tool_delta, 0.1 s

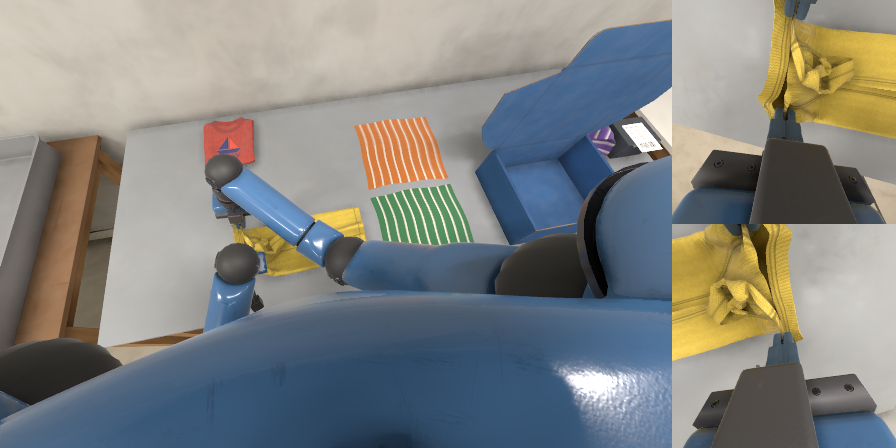R -269 701 311, -15 98 -8, -96 -17 -20, 2. L -229 700 182, -22 95 21, 96 17 23, 4. Base. Camera 1594, 0 92 40, 100 0 0

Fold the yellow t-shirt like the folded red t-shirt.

R500498497499500500501 L501502497500500500501 B500500500
